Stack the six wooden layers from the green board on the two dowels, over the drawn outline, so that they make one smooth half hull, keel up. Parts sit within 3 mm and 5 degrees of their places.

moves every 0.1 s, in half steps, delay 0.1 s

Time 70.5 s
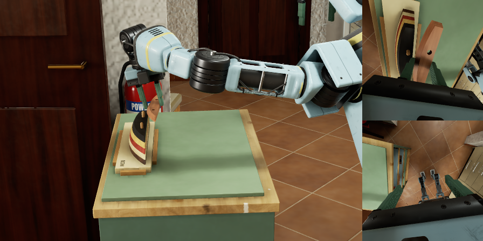C520 R610596751500600500590500543110e676576764 L473644685520598499598480496039e515601632

L490506484
L497500498
hold
hold
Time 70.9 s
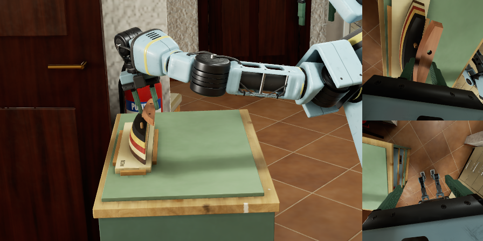C520 R610596751500600500590500543110e676576764 L470645681520598499598480501039e515602629

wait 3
L497500500
L492500501
L482502501
L473504499
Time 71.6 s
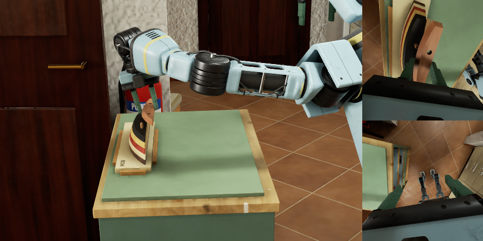C520 R610596751500600500590500543110e676576764 L470645681520598499598480501039e515602630

L473504499501500498500
L478504498
L488508499
L496512499
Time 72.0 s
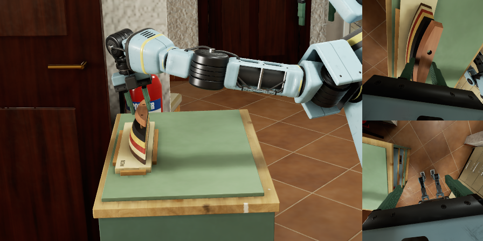C520 R610596751500600500590500543110e676576764 L464646681521598500598479501039e515600636

L500514500
L502516501
L500516500
L500512500
